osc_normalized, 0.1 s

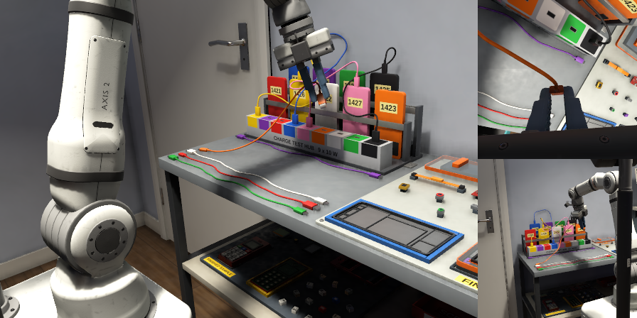R 563 -61 956, 14 -28 -95, 47 -82 31, 15. Base. Camera -181 -621 1152, 63 70 -34, 72 -69 -7

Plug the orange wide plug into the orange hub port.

[0.050, 0.043, 0.008, 0.059, -0.071, -0.064, 0.99, 0.000, 0.000, 0.000]
